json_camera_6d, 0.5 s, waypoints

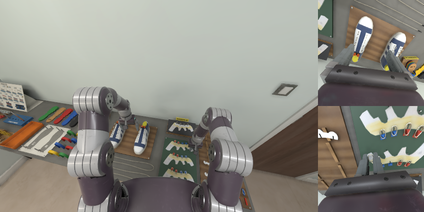R 264 343 842, 0 73 68, -99 -7 8, 17. L -203 157 752, 0 72 69, -100 -2 2, 94. Base. Camera 884, 0 -72 -69
{"right": {"position": [0.264, 0.343, 0.842], "rotation": [-0.112, 0.681, -0.724, -0.994, -0.073, 0.085], "gripper": 0.017}, "left": {"position": [-0.203, 0.157, 0.752], "rotation": [-0.022, 0.691, -0.723, -1.000, -0.015, 0.015], "gripper": 0.094}, "base": [0.000, 0.000, 0.000]}

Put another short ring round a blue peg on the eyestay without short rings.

{"right": {"position": [0.206, 0.315, 0.898], "rotation": [-0.092, 0.687, -0.720, -0.996, -0.062, 0.069], "gripper": 0.015}, "left": {"position": [-0.204, 0.157, 0.752], "rotation": [-0.022, 0.691, -0.722, -1.000, -0.014, 0.016], "gripper": 0.094}, "base": [0.000, 0.000, 0.000]}
